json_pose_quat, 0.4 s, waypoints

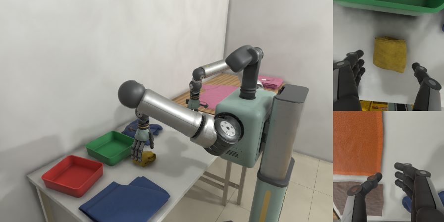R 442 -270 97, 1 -1 -100, -9 100 -1, 29, tips 0 -24 145, 23 22 146, 0 22 146, -23 22 146. L 493 170 68, 0 2 -100, 3 -100 -2, 113, tips 0 66 145, 23 -64 147, 0 -65 147, -23 -65 147. Base. Camera -183 941 764, 52 -75 -41, -82 -57 0
{"right": {"position": [0.442, -0.270, 0.097], "rotation": [0.007, -0.045, 0.999, -0.003], "gripper": 0.029, "thumb": [0.000, -0.024, 0.145], "index": [0.023, 0.022, 0.146], "middle": [0.000, 0.022, 0.146], "ring": [-0.023, 0.022, 0.146]}, "left": {"position": [0.493, 0.170, 0.068], "rotation": [0.008, -1.000, -0.013, 0.001], "gripper": 0.113, "thumb": [0.000, 0.066, 0.145], "index": [0.023, -0.064, 0.147], "middle": [0.000, -0.065, 0.147], "ring": [-0.023, -0.065, 0.147]}, "base": [0.000, 0.000, 0.000]}

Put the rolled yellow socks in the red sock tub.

{"right": {"index": [0.023, 0.021, 0.147], "middle": [0.000, 0.023, 0.146], "ring": [-0.023, 0.021, 0.146]}, "left": {"position": [0.496, 0.167, 0.020], "rotation": [0.008, -1.000, -0.014, 0.002], "gripper": 0.114, "index": [0.023, -0.065, 0.147], "middle": [0.000, -0.064, 0.147], "ring": [-0.023, -0.064, 0.147]}}
